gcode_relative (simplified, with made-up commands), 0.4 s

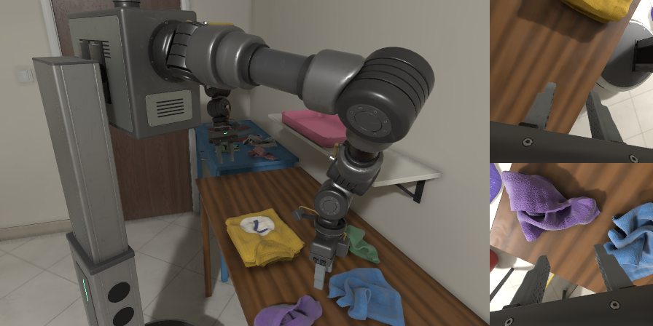R 229 -514 163, 0 1 -100, 95 30 0, 57. L 435 104 222, -5 -26 -97, -98 19 0, 40. Base. Camera -319 -829 699, 63 68 -38, 74 -67 1

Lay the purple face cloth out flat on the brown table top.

T1 G91 G1 X26.8 Y18.9 Z-28.3 A-0.3 B1.3 C-8.7 S47.2
